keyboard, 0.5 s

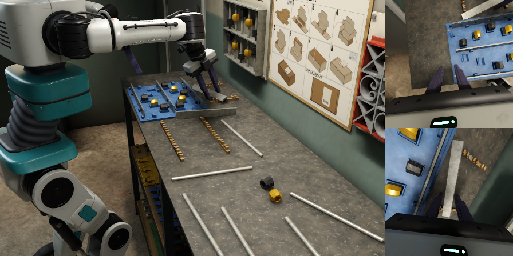R 69 527 1416, 33 93 16, 77 -37 53, 41. L -247 468 1565, 36 93 11, 29 0 -96, 36. Base. Camera 552, -1 43 90, 100 2 0

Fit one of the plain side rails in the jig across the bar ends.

R> r19 x40
